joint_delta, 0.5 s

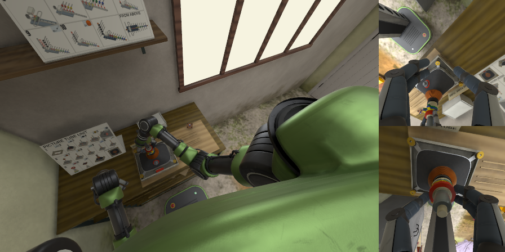R joints -28 16 88 39 -92 110, 486 77 1042, 0 0 -100, 24 -97 0, 45, tips 0 -32 145, 12 30 146, -12 30 146. L joints 1 -24 135 -24 -78 -142, 348 271 1073, 0 -1 -100, 76 65 0, 46, tips 0 31 145, 12 -31 147, -12 -31 146. Torso joints 829. Base. Camera 94 -28 1820, 47 -23 -85, -43 -90 0

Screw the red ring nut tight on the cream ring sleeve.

R495480528468564599485t500511497i500493499m500492499 L499500500500500500501t500500500i500500500m500499500 B500500500
